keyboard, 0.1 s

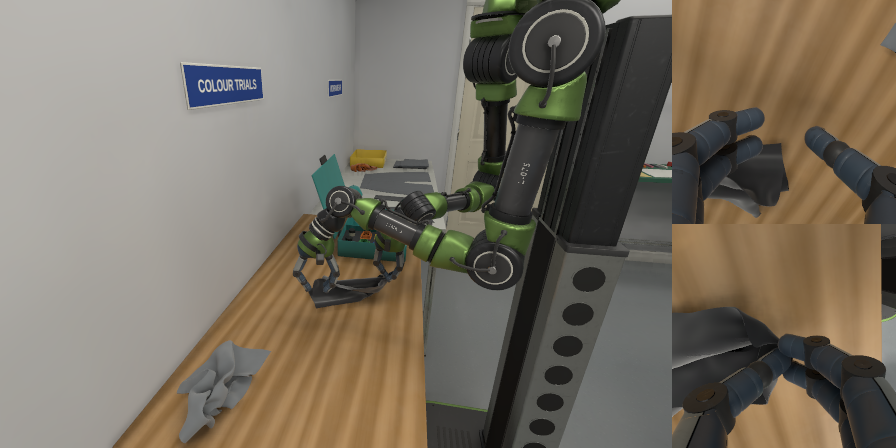R 156 553 923, 0 100 0, 94 0 -33, 0, tips 0 -4 146, 12 5 146, -12 5 147. L -51 492 770, 0 100 -1, -100 0 -9, 30, tips 0 24 146, 12 -23 147, -12 -23 147. Base. Camera 1494, 0 38 92, 100 0 0

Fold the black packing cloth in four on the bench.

R> d10 f7 s2 L> d3 f3 w4 e1
